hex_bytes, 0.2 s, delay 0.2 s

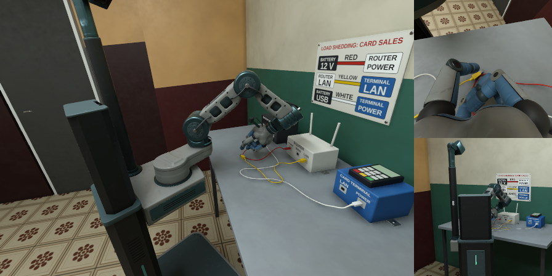R 158 435 866, -65 68 34, 69 36 63, 29, tips 0 -23 157, -22 0 96, 0 25 157, 16 0 128. Base. Camera 497, -4 39 92, 99 10 0

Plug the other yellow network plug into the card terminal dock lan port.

800800800800800800D8780080080080080080080078C7DA800800800800800800
